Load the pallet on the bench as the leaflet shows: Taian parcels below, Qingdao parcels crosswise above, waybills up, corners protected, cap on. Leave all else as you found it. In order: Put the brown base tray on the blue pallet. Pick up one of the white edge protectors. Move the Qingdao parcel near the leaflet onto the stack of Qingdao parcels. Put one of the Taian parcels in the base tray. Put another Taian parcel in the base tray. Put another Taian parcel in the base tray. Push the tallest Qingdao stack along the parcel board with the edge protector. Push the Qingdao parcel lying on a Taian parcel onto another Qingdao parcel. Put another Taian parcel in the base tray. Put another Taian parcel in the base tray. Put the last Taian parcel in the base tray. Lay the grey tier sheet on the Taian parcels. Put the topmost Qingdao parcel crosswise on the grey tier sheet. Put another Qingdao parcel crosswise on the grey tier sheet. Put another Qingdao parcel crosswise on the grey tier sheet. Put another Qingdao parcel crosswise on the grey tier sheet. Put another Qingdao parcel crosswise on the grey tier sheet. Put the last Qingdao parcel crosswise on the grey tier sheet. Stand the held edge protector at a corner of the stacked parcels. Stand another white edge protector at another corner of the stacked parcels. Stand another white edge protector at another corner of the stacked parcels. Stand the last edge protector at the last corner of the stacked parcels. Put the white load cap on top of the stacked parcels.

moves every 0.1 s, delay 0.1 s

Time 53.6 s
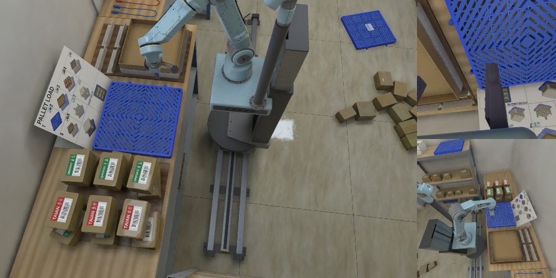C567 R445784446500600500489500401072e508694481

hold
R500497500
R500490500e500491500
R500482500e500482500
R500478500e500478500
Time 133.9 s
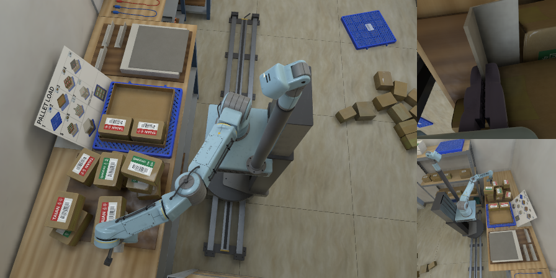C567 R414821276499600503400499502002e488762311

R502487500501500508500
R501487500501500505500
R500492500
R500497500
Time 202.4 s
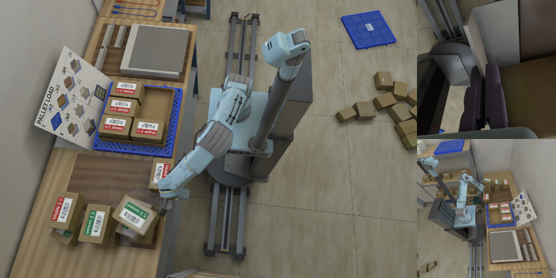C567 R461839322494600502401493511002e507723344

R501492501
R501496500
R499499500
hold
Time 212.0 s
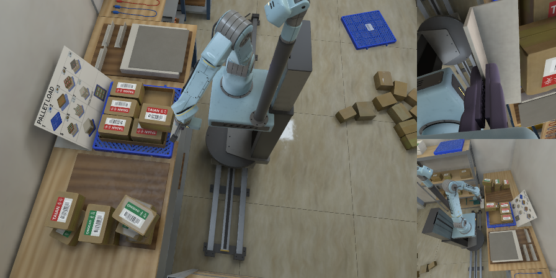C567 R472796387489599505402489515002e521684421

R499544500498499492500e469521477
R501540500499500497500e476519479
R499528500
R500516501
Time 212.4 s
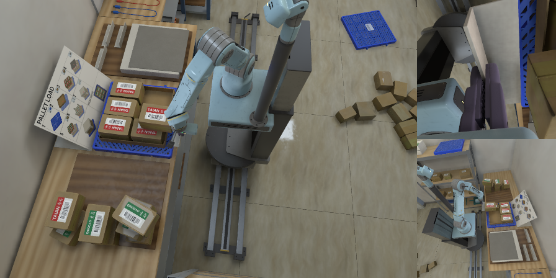C567 R471812387501600503401501515002e508692412

R500507501
R494501501
R487499502
R482500503
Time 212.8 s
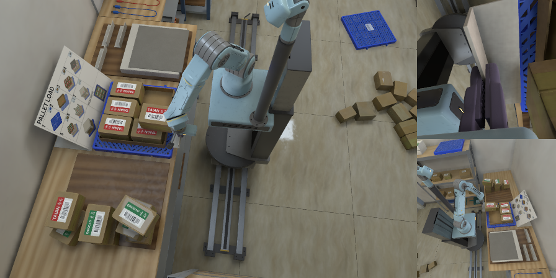C567 R468815388501600503401501515002e504695410

R481500503
R482500503
R483500502
R489500501
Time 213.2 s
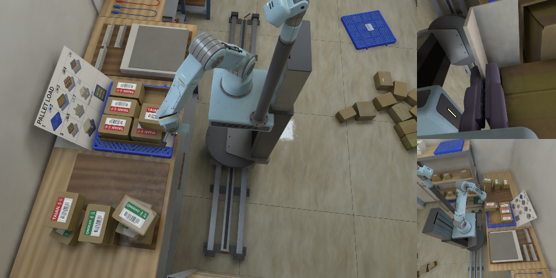C567 R461815389501600503401501515002e500696410

R495499501
R500496500501500504500
R501491500501500508500
R502488500501500508500
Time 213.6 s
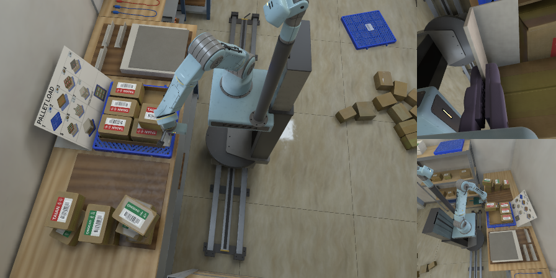C567 R459814389496600503401495515002e502695410

R501487500501500505500
R500491500
R500495500501500501500
hold
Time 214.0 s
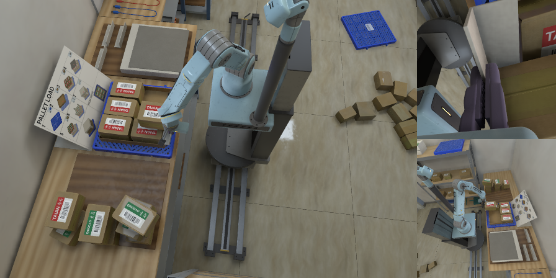C567 R460810389492600504402491515002e506693410

hold
R503500513
R506501527501499500500
R507506536500498500500
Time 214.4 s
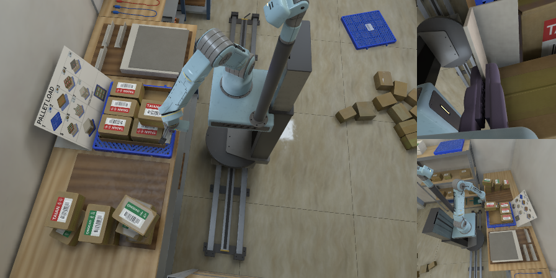C567 R461810395491600504401491514002e507692413

R507513536500498501500
R506520524
R503522509501500500500
R500515501
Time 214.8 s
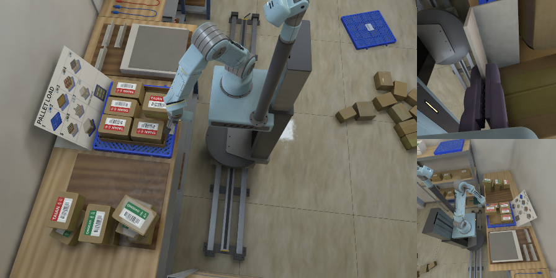C567 R463817405491600504401491512002e502692416

R500505500
hold
hold
hold
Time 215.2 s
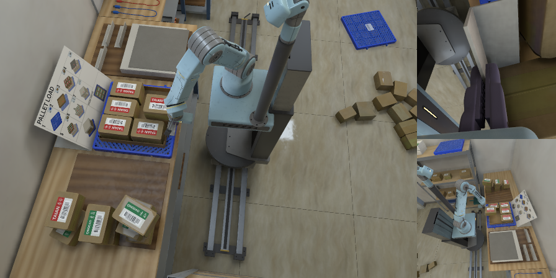C567 R463819405491600504401491512002e500694414

hold
R498505500500500493500
R497509501499500486500
R495509501498500484500
R497505500498499485500
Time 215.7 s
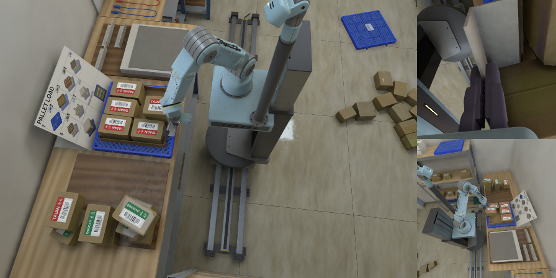C567 R463821405502600503401502513002e493696416

R497502500498499485500e472510515
R498499501498500486500
R508495500499501489500
R519492497500500492500
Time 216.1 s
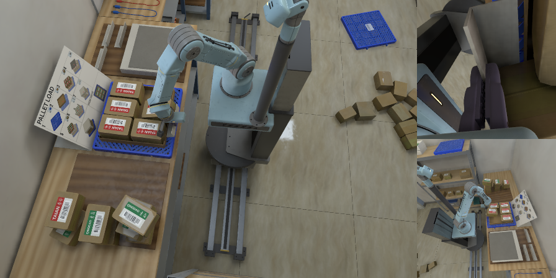C567 R461823405525597500404524511002e481700423

R524491497500500496500
R523492498
R515495499
R506498501
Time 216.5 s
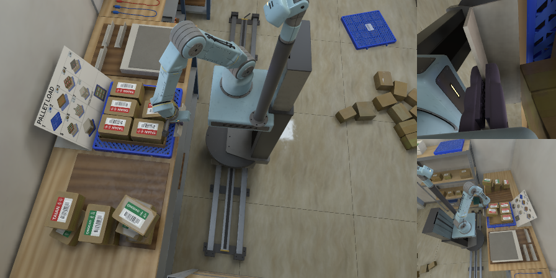C567 R471819404531595499406531512002e485697424

R501497513
R500494526
R500492534500500501500
R498493533500500502500
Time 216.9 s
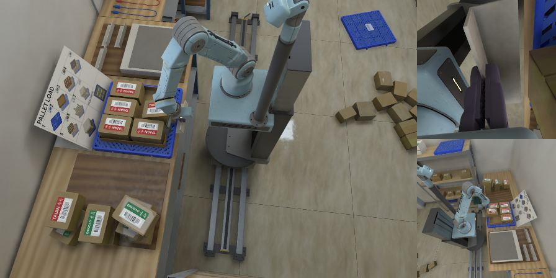C567 R472817409531595499406531512002e486695427

R493499525501500505500
R486506516502500508500
R482510507502500509500
R481510504501500509500
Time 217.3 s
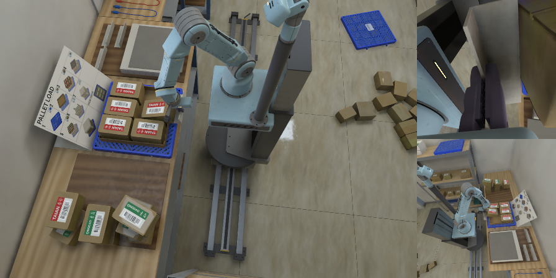C567 R469817421524597500404524512002e487692432

R483509502501500509500
R486508502501500509500
R491507501501500507500
R495505501501500505500
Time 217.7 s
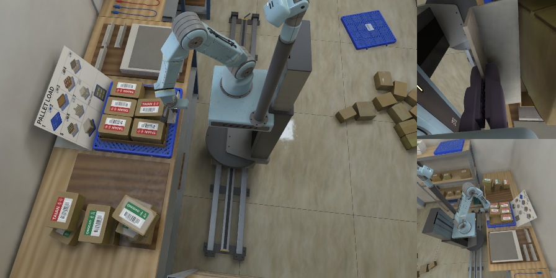C567 R462821422511599502401511512002e485694430

R497503500
R499502500500500502500
hold
hold
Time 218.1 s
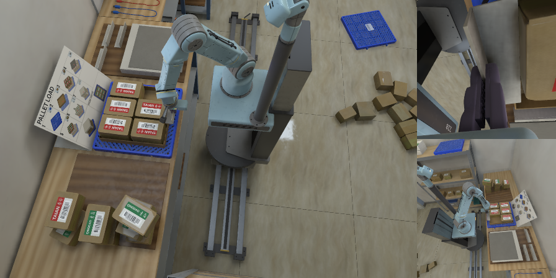C567 R460823422506600503401506512002e485695428

hold
R504487499
R506474500500498500500
R503469505500491500500
